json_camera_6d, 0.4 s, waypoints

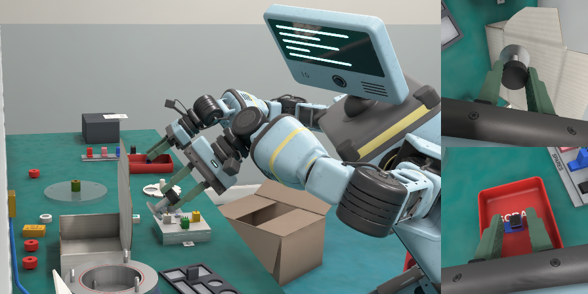R -201 20 2138, -80 60 4, -16 -28 95, 30. L -94 97 1457, -77 63 6, -63 -77 -10, 29. Base. Camera 659, 3 -96 -27
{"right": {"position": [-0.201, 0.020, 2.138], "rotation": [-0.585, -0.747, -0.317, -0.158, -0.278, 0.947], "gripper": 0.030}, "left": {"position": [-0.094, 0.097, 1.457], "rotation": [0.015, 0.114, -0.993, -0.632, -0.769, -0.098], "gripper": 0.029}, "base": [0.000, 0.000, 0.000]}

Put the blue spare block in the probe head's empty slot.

{"right": {"position": [-0.207, -0.042, 2.155], "rotation": [-0.585, -0.747, -0.316, -0.159, -0.277, 0.948], "gripper": 0.030}, "left": {"position": [-0.094, 0.097, 1.457], "rotation": [0.015, 0.113, -0.993, -0.632, -0.769, -0.097], "gripper": 0.000}, "base": [0.000, -0.001, 0.000]}
